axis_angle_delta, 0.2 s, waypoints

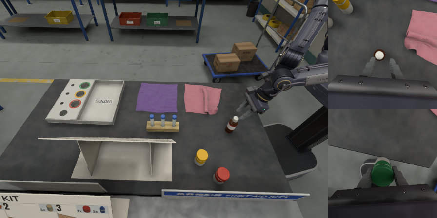R 472 -101 121, 0 0 -100, 6 -100 0, 50. L 694 3 139, 34 -6 -94, -18 -98 0, 37. Base. Camera 1170 374 747, -15 -61 -77, -97 23 1

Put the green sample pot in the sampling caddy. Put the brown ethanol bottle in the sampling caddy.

right position: 0.0 0.0 0.0; gripper: 4.7
left position: 0.4 0.1 -0.1; gripper: 5.9
